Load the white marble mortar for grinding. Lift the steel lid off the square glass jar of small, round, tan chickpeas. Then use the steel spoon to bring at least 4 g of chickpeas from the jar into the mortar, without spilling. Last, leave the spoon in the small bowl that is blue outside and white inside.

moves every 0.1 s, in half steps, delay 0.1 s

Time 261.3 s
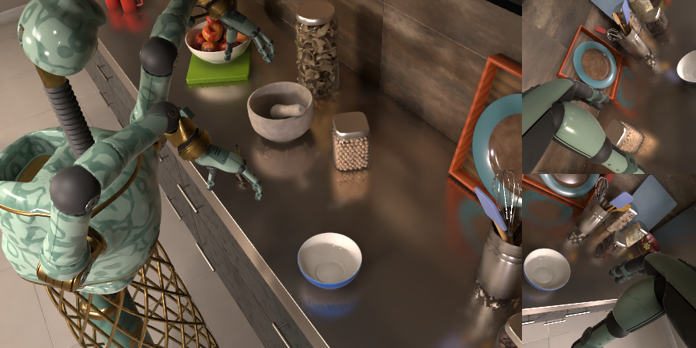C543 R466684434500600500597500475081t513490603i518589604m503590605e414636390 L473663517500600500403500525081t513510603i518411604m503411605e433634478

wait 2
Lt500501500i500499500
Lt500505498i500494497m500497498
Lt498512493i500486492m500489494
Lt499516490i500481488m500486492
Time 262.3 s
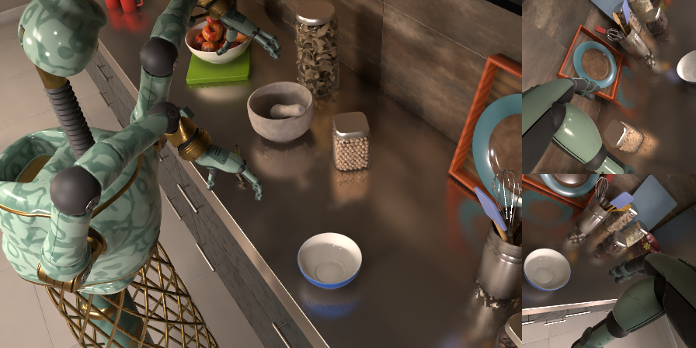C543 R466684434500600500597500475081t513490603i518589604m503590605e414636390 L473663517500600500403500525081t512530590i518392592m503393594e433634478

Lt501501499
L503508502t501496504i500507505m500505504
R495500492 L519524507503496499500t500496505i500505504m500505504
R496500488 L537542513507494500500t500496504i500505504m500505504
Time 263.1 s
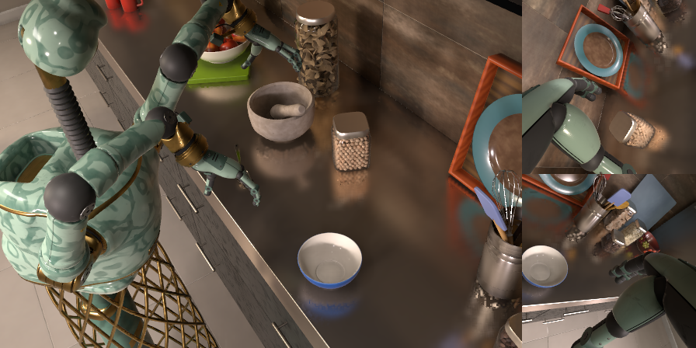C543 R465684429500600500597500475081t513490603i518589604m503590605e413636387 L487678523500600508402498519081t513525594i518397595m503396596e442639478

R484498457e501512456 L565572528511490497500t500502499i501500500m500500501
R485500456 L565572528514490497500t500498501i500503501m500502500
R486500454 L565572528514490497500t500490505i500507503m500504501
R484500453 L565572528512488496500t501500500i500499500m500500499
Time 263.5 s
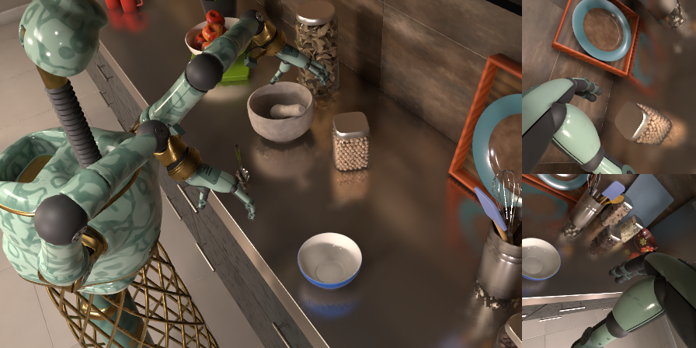C543 R462684420500600500597500475081t513490603i518589604m503590605e411637378 L502694530500599516401498511081t513524595i518399596m503398597e453646480

R483500455 L565572528512488496500t500503499m500498500
R485500458 L566572526513490498500
R487500459 L568572527513490498500i500498499
R488500465 L568572527512490496500i500499499
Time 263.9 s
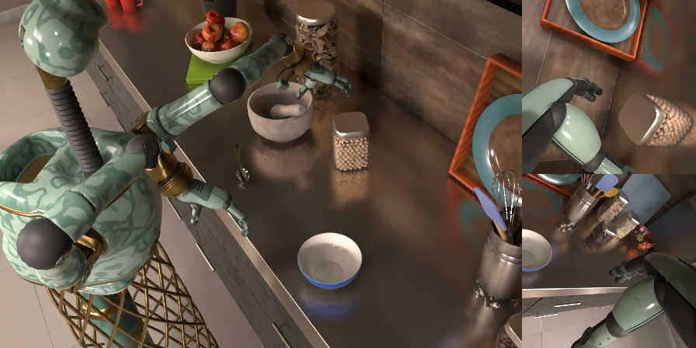C543 R460684411500600500597500475081t513490603i518589604m503590605e407640369 L517710536498597525400498503081t513524595i518398596m503397597e463658484

R489500472 L568572527512490496500
R490500478e502516480 L562566526511492497500
R493500484e510516483 L549552520509494496500
R495500490e511510490 L530534511507496497500
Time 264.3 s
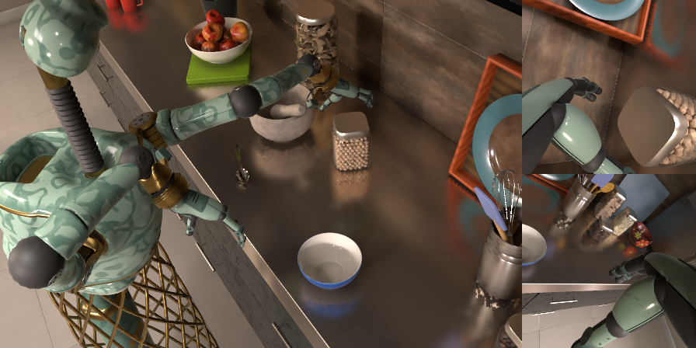C543 R459684405500600500597500475081t513490603i518589604m503590605e405643363 L533727544497594533400499495081t513525595i518397595m503397597e469678494

L511514502
hold
hold
hold
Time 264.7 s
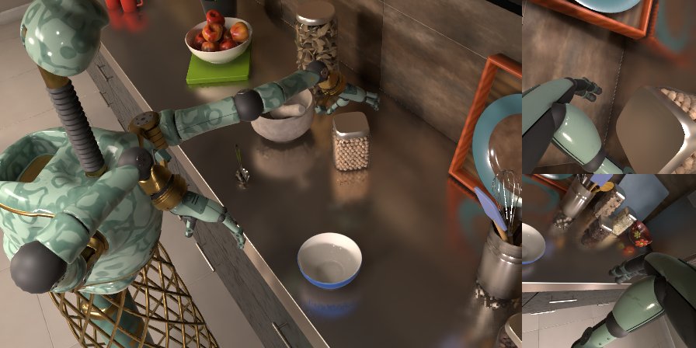C543 R458684405500600500597500475081t513490603i518589604m503590605e405644362 L535729544498594534400500494081t513525595i518397595m503397597e469681497

hold
hold
hold
R494500499
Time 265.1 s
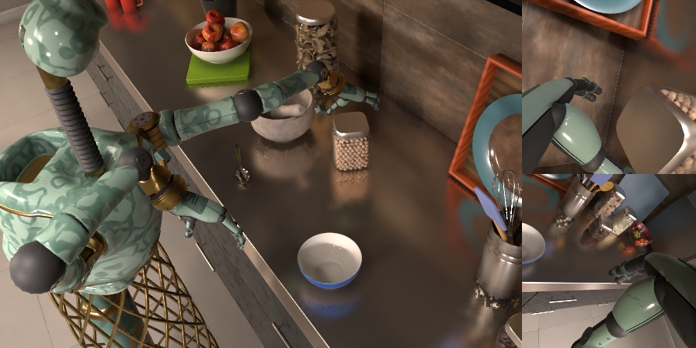C543 R458684405500600500597500475081t513490603i518589604m503590605e405644362 L535729544498594534400500494081t513525595i518397595m503397597e469681497

hold
hold
hold
hold
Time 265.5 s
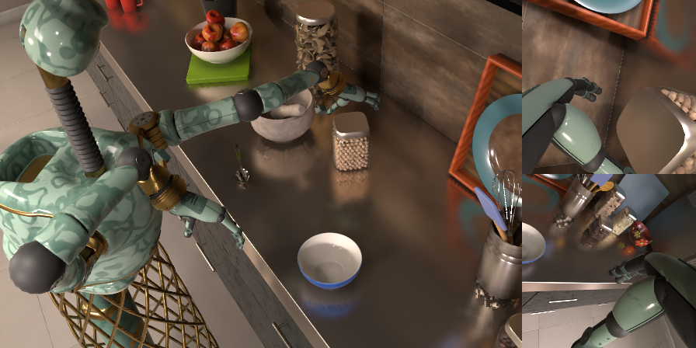C543 R458684405500600500597500475081t513490603i518589604m503590605e405644362 L535729544498594534400500494081t513525595i518397595m503397597e469681497

L493514496501498498500t500498500i500501500m500501500
L490530497t500491504i500505503m500504501
L489540496498498499500t500496502i500502501m500502501
L491542495t500488506i499507504m500504502
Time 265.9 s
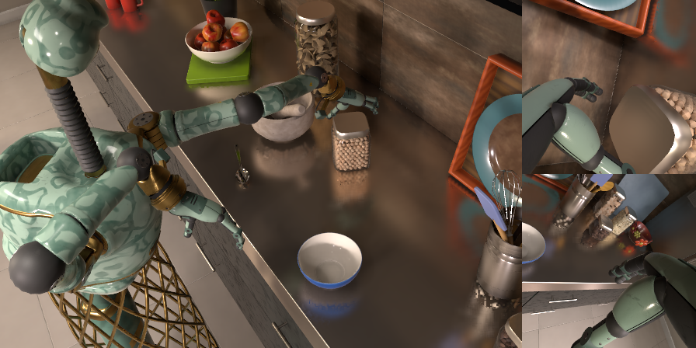C543 R458684405500600500597500475081t513490603i518589604m503590605e405644362 L534733544498594534400501493081t513521597i518400597m503399597e470682496

R497500498 L493534496t501478507i499514505m500508502
L492524498t501476506i499516505m500509502
Lt501509495i500493497m500496499
L497508498t502516493i501490496
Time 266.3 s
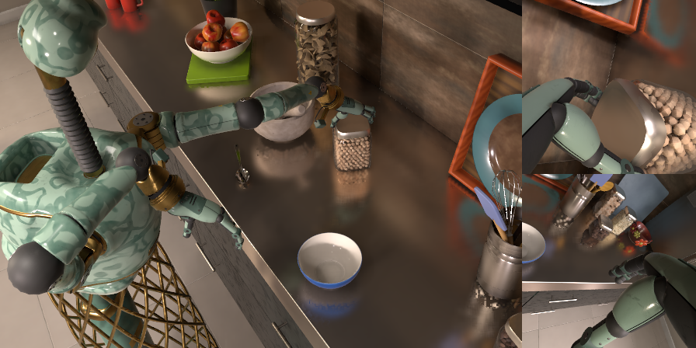C543 R457684404500600500597500475081t513490603i518589604m503590605e405644362 L534739544498594534400501493081t511509602i517407600m503406599e470686496

Lt502518491i501490495m500492498
Lt500506496i501496498m500497499
Lt500499500i501500500
Li500502501m500501500
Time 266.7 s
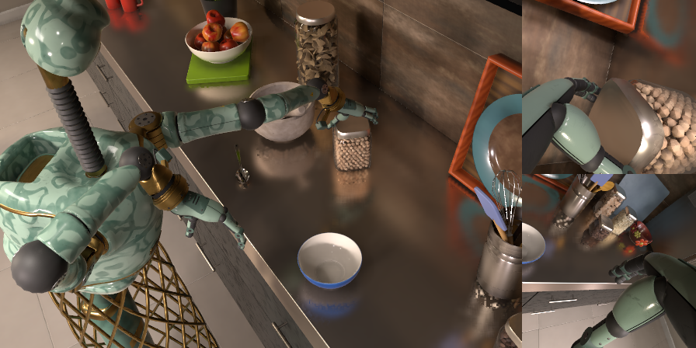C543 R459684405499600500597501475081t513490603i518589604m503590605e405644362 L535741544498594534400500493081t513526594i518397596m503398598e470687496

Li500505504m500505504
Lt500498502m500505503
Lt500498502i500505503m500505503
Lt500498502i500508504m500506503
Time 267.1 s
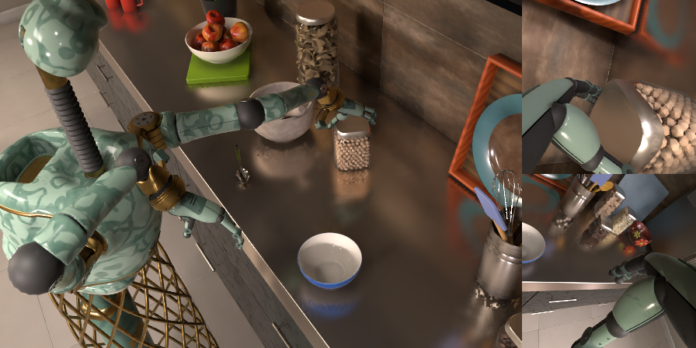C543 R458684404500600500597500475081t513490603i518589604m503590605e405644362 L534740544498594534400501493081t513522597i518401599m503402600e470687496

Lt500497502i500507504m500505503
Lt500496502i500502502m500504503
Lt500496502i500500499m500505502
Lt500496502i500500499m500505502
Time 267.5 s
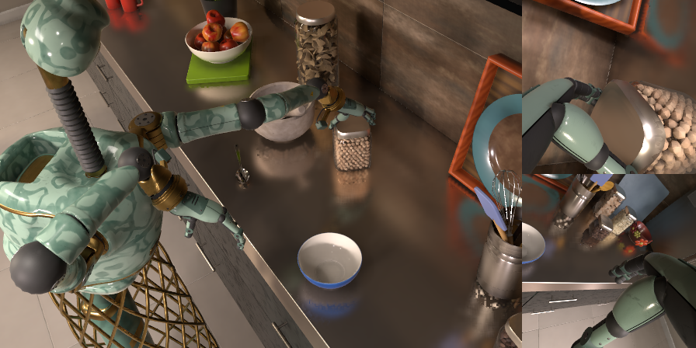C543 R458684404500600500597500475081t513490603i518589604m503590605e405644362 L535740544498594534400501493081t513518599i518404601m503407604e470687496

L489500498t500496502i500501500m500505501
Lt500501500m500504501
Lt500493502i500512505
Lt500473505i500524507m500510501
Lt502454503i499535507m500517501
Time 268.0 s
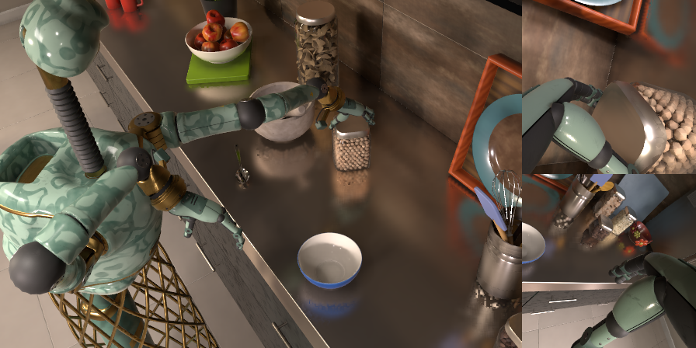C543 R458684405500600500597500475081t513490603i518589604m503590605e405644362 L535740544498594534400501493081t513517600i518405602m503412605e470687496

Lt502450500i499538505m500520500
hold
Lm500520500
Lm500521500
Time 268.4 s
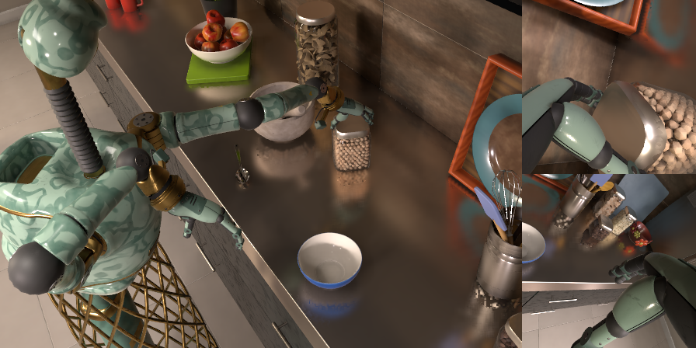C543 R458684404500600500597500475081t513490603i518589604m503590605e405644362 L534739543499594534400502493081t513512602i517409603m503412606e470687496

hold
hold
hold
hold
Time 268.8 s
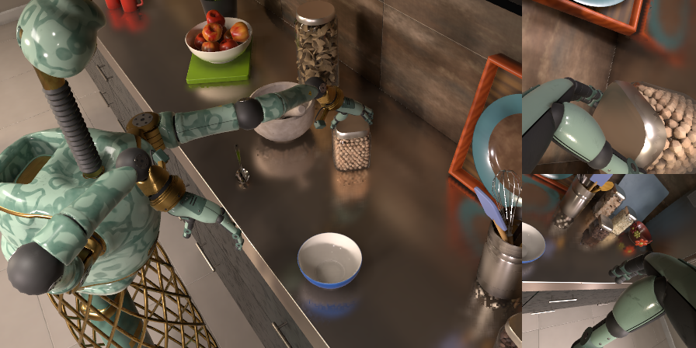C543 R458684404500600500597500475081t513490603i518589604m503590605e405644362 L534739543499594534400501493081t513511603i516408603m504411606e470687496

hold
L497498501
L497488501
L497474501t502453498m500524499
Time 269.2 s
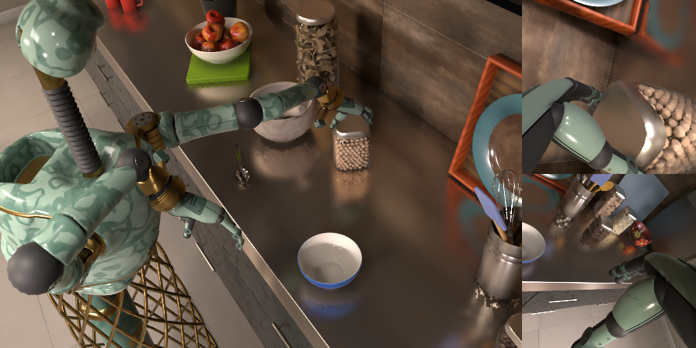C543 R458684404500600500597500475081t513490603i518589604m503590605e405644362 L534739543498594533400500493081t513512603i517408603m504410606e470686496

L496460500
L492462498
L490478497t505459490i500541488m500526494
L491488499t506464481i500539483m500525493
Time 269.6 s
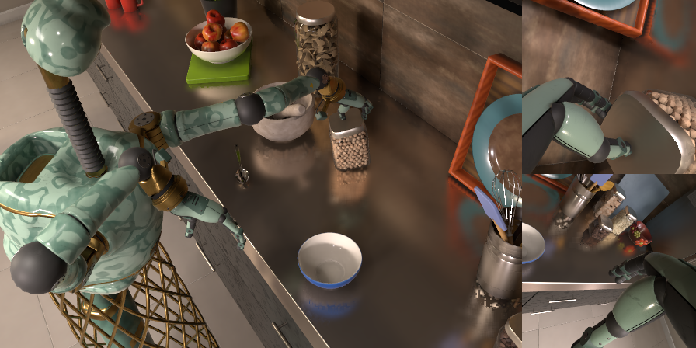C543 R458684404500600500597500475081t513490603i518589604m503590605e405644362 L535732543498594534400500493035t511478604i517431608m504430605e470682495

Lt506468480i500538482m500524494
Lt505479485i499528485m501516496
Lt505485490i499522489m501510498
Lt505486490i499520490m501509497
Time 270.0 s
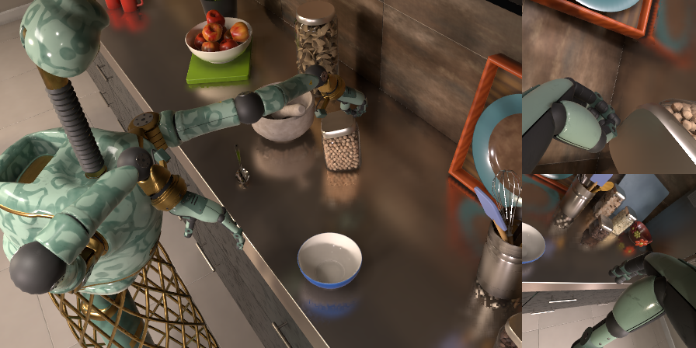C543 R458684405500600500597500475081t513490603i518589604m503590605e405644362 L535731544498594534400501493000t512456597i517454601m504454601e470682495

Lt500513508i500488504m499498504
Lt500512507m499498504
Lt500509506m499500503
L495500497t500501502m500503501
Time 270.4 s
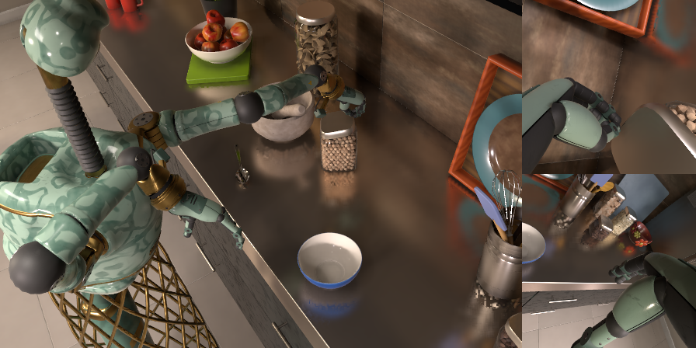C543 R458684405500600500597500475081t513490603i518589604m503590605e405644362 L534731544498594534400501493000t513463602i518449605m504454604e469682495

Lt500497501m500505500
L495500497t500495499i500503499m500501499
Lt501495498i500505499m500500499
L488496497496500500500t499515502i500489501m499481502
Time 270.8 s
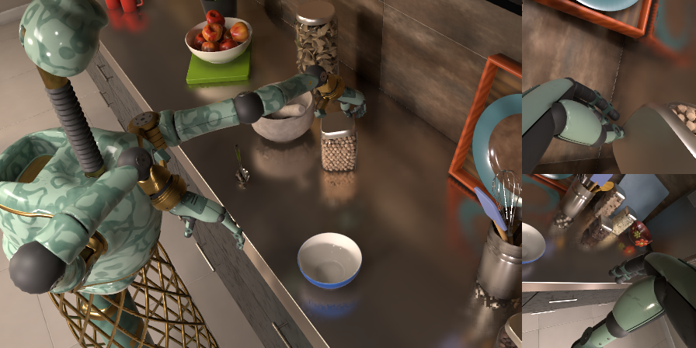C543 R458684405500600500597500475081t513490603i518589604m503590605e405644362 L534731544498594534400500493001t513464604i518445605m504457605e469682495

L482496499491500499500t499543500i500463497m499455499
L477494500487502499500t498556494i500456493m500445492
L474494501484504500500t500545490i500465490
L472494500484504500500t500526490
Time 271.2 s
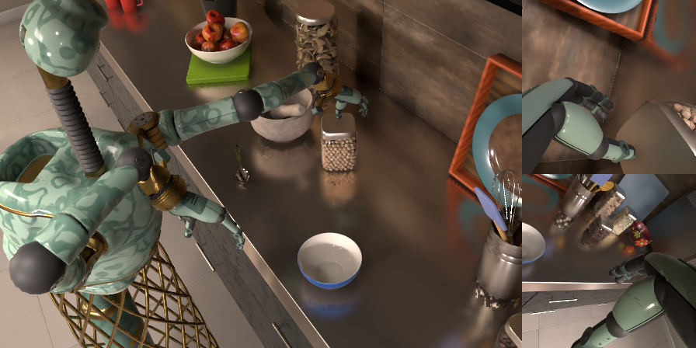C543 R458684405500600500597500475081t513490603i518589604m503590605e405644362 L532731544498596528400500493069t512498606i518416604m503417606e469680496

L475496499484502500500
L475496499484502500500t501504498
L475494499484502500500t501501499
L479496499488502500500
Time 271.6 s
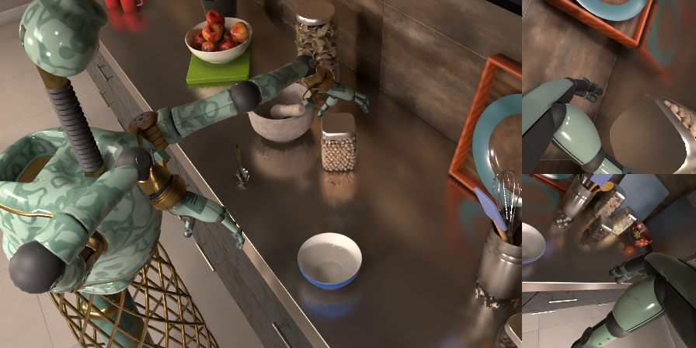C543 R458684405500600500597500475081t513490603i518589604m503590605e405644362 L528730544499599516400500496081t512523596i518398596m503398598e468676499

L484496500491502499500
hold
hold
hold
